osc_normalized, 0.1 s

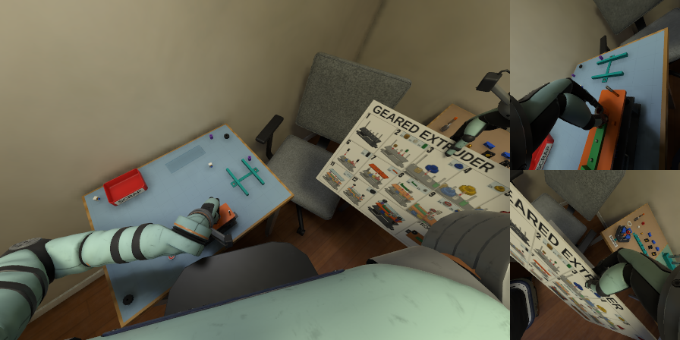R 253 -519 342, -29 41 -87, 50 -71 -50, 0, tips 12 33 103, 17 43 104, 3 43 104. L 303 51 106, 2 -1 -100, -97 26 -2, 7, tips 14 -25 104, 13 -51 105, 6 -38 54. Base. Head -13 54. Camera 95 -18 679, 51 -13 -85, -22 -98 1

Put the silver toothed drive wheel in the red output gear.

[0.000, 0.000, 0.000, 0.000, 0.000, 0.000, 1.00, 0.000, 0.000, 0.000, 0.000, 0.000, 0.000, 0.000, 0.000, 0.000, 0.000, 0.000, -0.015, 0.000, 0.000, 0.000, 1.00, 0.000, 0.000, 0.000, 0.000, 0.000, 0.000, 0.000, 0.000, 0.000, 0.000, 0.000, 0.000, 0.000, 0.000]
